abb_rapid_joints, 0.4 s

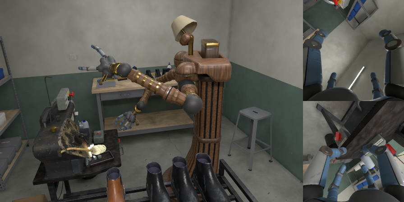R joints 50 66 -119 121 7 -70 83, 668 -100 812, 71 12 -69, 68 11 72, 76, tips 0 -43 182, 52 0 184, 0 53 184, -53 0 184. L joints 95 93 -62 107 -30 35 50, 662 440 1524, 75 -66 0, 66 75 -4, 195, tips 0 110 179, 110 0 179, 0 -110 179, -110 0 179. Torso joints 325. Base. Camera 207 1886 1823, 8 -93 -36, -100 -7 -4
T_ROB_R: MoveAbsJ [50.5,65.6,-118.8,121.3,7.1,-69.9,83.3], vmax, fine, tool0;
T_ROB_R: g_MoveTo 76.4;
T_ROB_R: Set_thumb [0.0,-43.3,182.0];
T_ROB_R: Set_index [52.3,0.4,184.1];
T_ROB_R: Set_middle [0.3,52.7,184.0];
T_ROB_R: Set_ring [-52.6,-0.2,184.0];
T_ROB_L: MoveAbsJ [94.9,93.0,-62.5,107.4,-29.7,35.4,49.6], vmax, fine, tool0;
T_ROB_L: g_MoveTo 195.4;
T_ROB_L: Set_thumb [0.0,109.8,178.8];
T_ROB_L: Set_index [109.8,0.0,178.8];
T_ROB_L: Set_middle [0.0,-109.8,178.8];
T_ROB_L: Set_ring [-109.8,0.0,178.8];
Set_torso [324.7];
Set_base [0.0,0.0,0.0];

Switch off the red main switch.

T_ROB_R: MoveAbsJ [55.7,61.3,-125.8,119.8,-8.3,-65.3,86.4], vmax, fine, tool0;
T_ROB_R: g_MoveTo 55.4;
T_ROB_R: Set_thumb [0.0,-37.7,178.7];
T_ROB_R: Set_index [37.3,0.4,179.2];
T_ROB_R: Set_middle [0.3,37.1,179.1];
T_ROB_R: Set_ring [-37.0,-0.2,179.2];
T_ROB_L: MoveAbsJ [94.9,93.0,-62.4,107.5,-29.7,35.3,49.7], vmax, fine, tool0;
Set_base [-0.1,0.1,0.0];
